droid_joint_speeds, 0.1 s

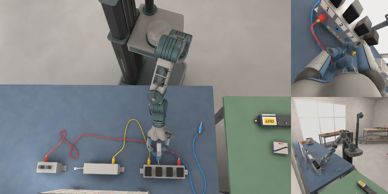R joints 35 57 29 119 -18 -17 71, 279 -626 40, 27 -74 -62, -94 -34 -1, 0, tips 0 -1 158, 26 0 158, 0 18 159, 24 0 99. Torso joints 552. Base. Camera 306 -721 1292, -15 27 -95, 94 35 -5

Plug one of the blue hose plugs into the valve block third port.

[-0.01, 0.01, -0.05, 0.01, 0.01, 0.03, 0.02, 1.00, 0.000, 0.000, 0.000, 0.034, 0.000, 0.001, 0.000, -0.072, -0.034, 0.000, 0.000, 0.000, 0.000, 0.000, 0.000, 0.00]
